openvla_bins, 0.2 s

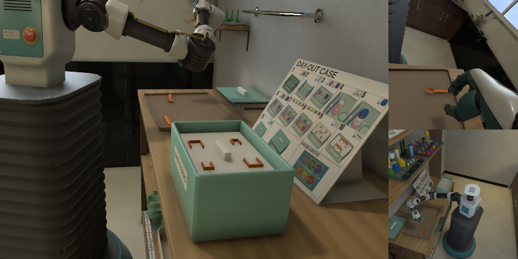R -34 -277 1444, -6 94 34, -90 -20 39, 25, tips 15 27 125, 24 67 126, 7 67 125, -10 40 66, -21 39 60. Base. Camera 1186, 4 -94 -34

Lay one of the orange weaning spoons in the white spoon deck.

128 128 128 128 128 128 67 128 128 128 128 128 128 128 128 128 128 128 128 128 128 128 144 131 142
